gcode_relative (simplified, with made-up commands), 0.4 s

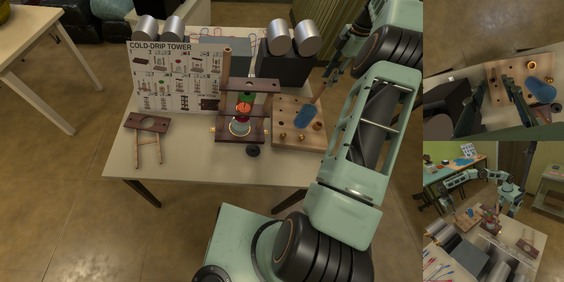R 709 -100 180, 0 0 -100, -96 -26 0, 45. Base. Camera -16 156 696, 49 16 -86, 32 -95 0

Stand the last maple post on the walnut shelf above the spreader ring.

G91 G1 X0.9 Y0.1 Z-9.9
